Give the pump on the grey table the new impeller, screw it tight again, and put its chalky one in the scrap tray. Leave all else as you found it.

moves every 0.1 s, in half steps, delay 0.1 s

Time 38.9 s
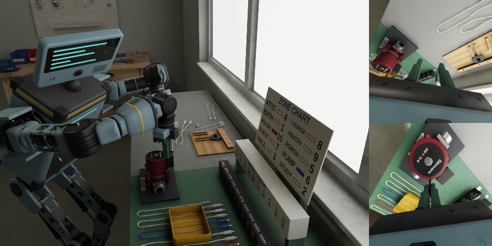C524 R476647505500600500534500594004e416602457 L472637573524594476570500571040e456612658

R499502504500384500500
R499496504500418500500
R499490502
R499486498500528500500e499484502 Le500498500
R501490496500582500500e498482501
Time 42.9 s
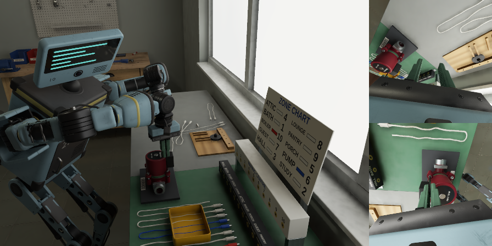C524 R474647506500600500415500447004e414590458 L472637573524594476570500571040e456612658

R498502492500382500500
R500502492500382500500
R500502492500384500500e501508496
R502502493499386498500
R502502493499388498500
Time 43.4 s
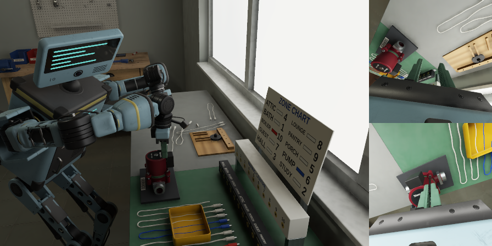C524 R474647505500600501510501401004e414594456 L472637573524594476570500571040e456612658

R505502495500390500500
R505502495500390500500
R505502497499390498500
R505502497499388498500
R506502498500388500500
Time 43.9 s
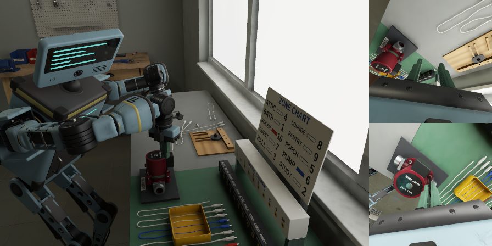C524 R474647504500600501591500460004e414598455 L472637573524594476570500571040e456612658

R506502500500388500500e506502509
R506502500500386500500
R507502502500384500500
R505502503500384500500
R503502503499384498500
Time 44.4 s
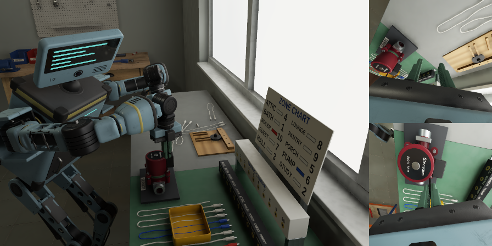C524 R476647504499600500579500562004e415600456 L472637573524594476570500571040e456612658

R503502505499384498500
R502502506500382500500
R500502506501382502500
R499502504500384500500e500500500
R499496504500414500500
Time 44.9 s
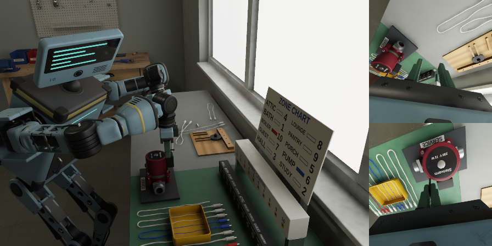C524 R476647505500600500480500598004e416602457 L472637573524594476570500571040e456612658

R499488502500462500500
R500482500500522500500
R503484495500576500500
R502490491500604500500
R499496490500610500500
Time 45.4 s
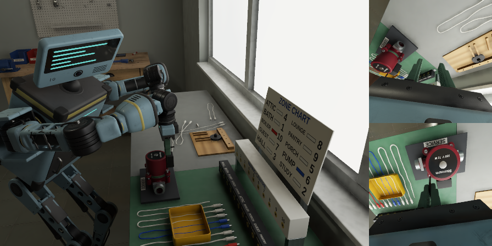C524 R477644505500600500489500599004e416600458 L472637573524594476570500571040e456612658

R496500486500612500500
R493500483500612500500e493488487
R489500482500614500500
R485498483500614500500
R481500482500612500500
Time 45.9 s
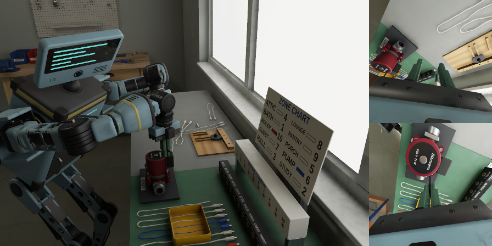C524 R475643501500600500582500558004e414598455 L472637573524594476570500571040e456612658

R479500483500612500500
R476500486500612500500
R475500490498610501500e482484480
R473500493499608502500e483480484
R470498498500608500500
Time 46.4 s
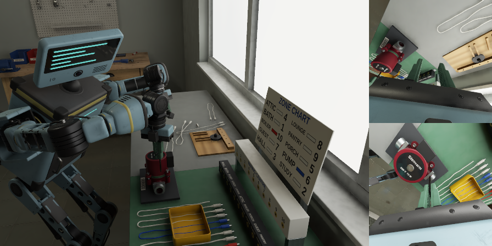C524 R468643497500600500591500458004e409596448 L472637573524594476570500571040e456612658

R471500499500608500500
R472498503500608500500
R475500507500606500500
R476500511500608500500e488480495
R478498512500608500500e489476499
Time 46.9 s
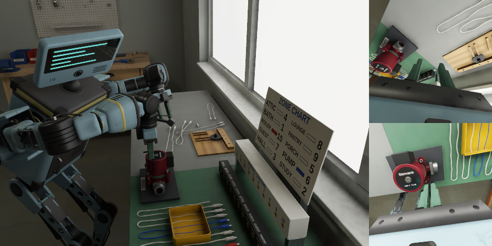C524 R461643498500600500512500401004e405592444 L472637573524594476570500571040e456612658

R481500513500608500500e493474504
R485500512501608502500
R489498513500608500500
R493500514500612500500
R497498513500612500500
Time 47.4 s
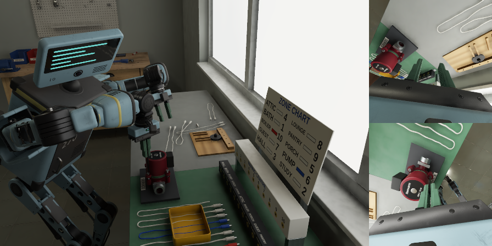C524 R456643502500600500421500438004e403585445 L472637573524594476570500571040e456612658

R501500510500614500500e498474515
R503500505500612500500e496470516
R505500503500602500500
R502498501500562500500
hold
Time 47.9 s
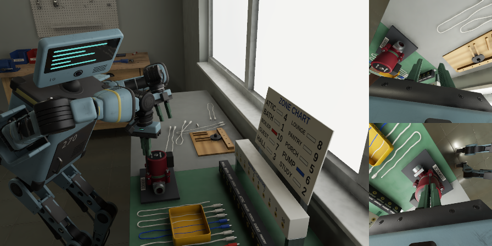C524 R457643503500600500405500532004e402579449 L472637573524594476570500571040e456612658

hold
R500502500500500500500
R499510498
R498516499
R498516499
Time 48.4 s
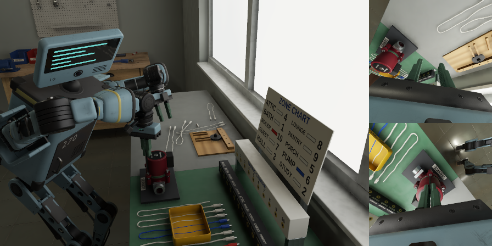C524 R456645503500600500406500535004e402579449 L472637573524594476570500571040e456612658

R500514500
R502512499
R500512500
hold
hold
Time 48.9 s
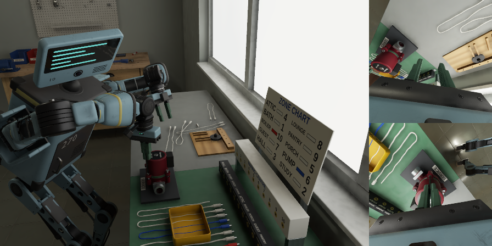C524 R456648503500600500406500535004e403580448 L472637573524594476570500571040e456612658

R498502501500452500500
R496502499500404500500
R495502497501386502500
R495502497501384502500
R495502495500382500500e499516490
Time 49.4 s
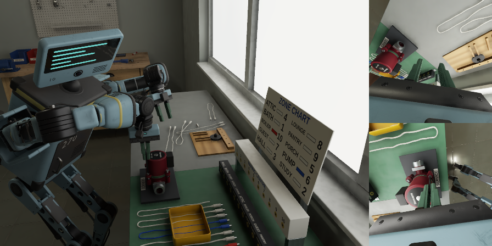C524 R455648503500600500405500469004e404584446 L472637573524594476570500571040e456612658

R497502495500384500500
R496504493500384500500
R498504492500384500500
R500504492500382500500
R500504492498384501500e500518492
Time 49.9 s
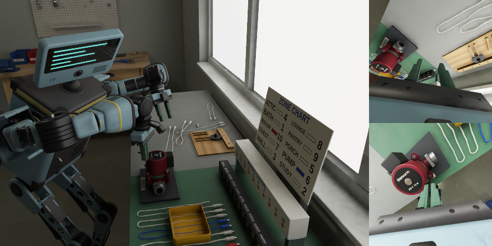C524 R455648502500600500485501401004e404590443 L472637573524594476570500571040e456612658

R502504491498384501500e501512496
R504504493498384501500e503516497
R504504493500386500500
R505504495500384500500
R505504495498384501500e504512501
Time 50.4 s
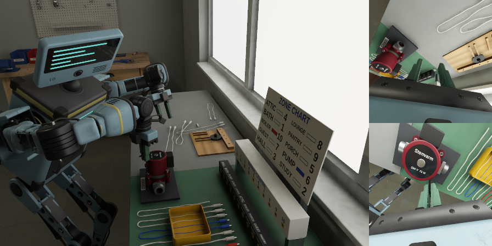C524 R455647501500600501581500441004e404595442 L472637573524594476570500571040e456612658

R505504497498384501500
R505504497498384501500
R506504498498384501500
R506504500500384500500e508510506
R504504501500384500500
